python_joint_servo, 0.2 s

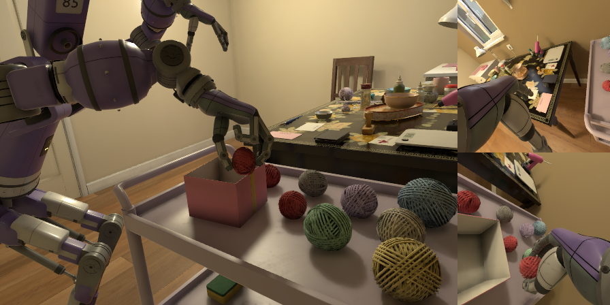R joints -39 110 81 82 65 -59 11, 635 -502 853, 4 -37 -93, 100 2 4, 40, tips 15 18 124, 23 73 125, 6 73 125, -10 42 60. L joints 153 13 -73 74 74 -100 58, 600 -7 1069, 0 0 -100, -100 0 0, 96, tips 15 12 123, 21 -106 124, 4 -106 125, -13 -107 122. Torso joints 222. Camera 573 -1052 1041, 6 95 -29, 99 -9 -9
right.servo_j([-0.674, 1.921, 1.413, 1.433, 1.137, -1.030, 0.194])
right.gripper.move(0.040)
right.move_thumb(0.015, 0.018, 0.124)
right.move_index(0.023, 0.073, 0.125)
right.move_middle(0.006, 0.073, 0.125)
right.move_ring(-0.010, 0.042, 0.060)
left.servo_j([2.667, 0.225, -1.268, 1.298, 1.291, -1.751, 1.017])
left.gripper.move(0.096)
left.move_thumb(0.015, 0.012, 0.123)
left.move_index(0.021, -0.106, 0.124)
left.move_middle(0.004, -0.106, 0.125)
left.move_ring(-0.013, -0.107, 0.122)
torso.move(0.222)

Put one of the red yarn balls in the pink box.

right.servo_j([-0.661, 1.894, 1.410, 1.611, 1.106, -1.084, 0.169])
right.gripper.move(0.036)
right.move_thumb(0.015, 0.020, 0.124)
right.move_index(0.023, 0.071, 0.125)
right.move_middle(0.006, 0.070, 0.125)
right.move_ring(-0.010, 0.041, 0.063)
left.servo_j([2.664, 0.226, -1.269, 1.302, 1.290, -1.749, 1.019])
torso.move(0.223)
